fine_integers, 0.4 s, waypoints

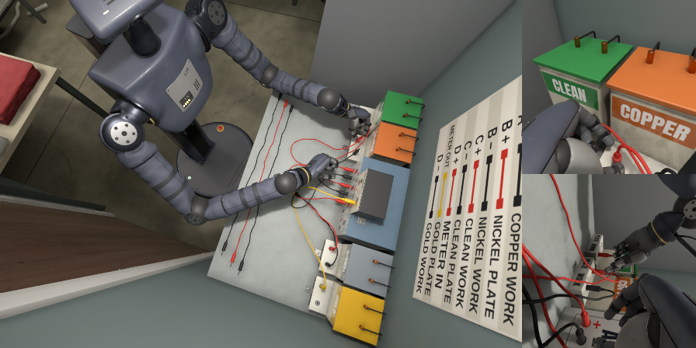R 651 43 100, 79 24 -56, -18 97 16, 13, tips 14 27 124, 15 67 125, 7 43 74, -10 40 66, -22 40 57. L 682 230 81, 47 -33 -82, -57 -82 0, 11, tips 15 -28 124, 15 -66 125, 7 -44 74, -10 -40 66, -22 -39 59. Base. Camera 573 -275 975, -17 20 -97, 88 48 -5
65100,4328,9984,-1098,21778,2740,1256,1449,2732,12426,1475,6658,12523,666,4317,7386,-1028,4014,6560,-2200,4010,5746,68219,23017,8092,27063,-8407,8535,1149,1460,-2828,12411,1529,-6566,12548,663,-4386,7397,-975,-4012,6568,-2163,-3948,5915,0,0,0

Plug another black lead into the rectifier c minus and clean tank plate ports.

54685,1203,15740,-668,21809,2442,1095,1431,2779,12454,1445,6557,12528,658,4333,7436,-1038,4024,6560,-2134,3881,5970,64813,24758,13014,27315,-8914,8004,1139,1457,-2840,12410,1434,-6515,12547,658,-4394,7319,-979,-4008,6539,-2146,-3950,5921,9,0,7
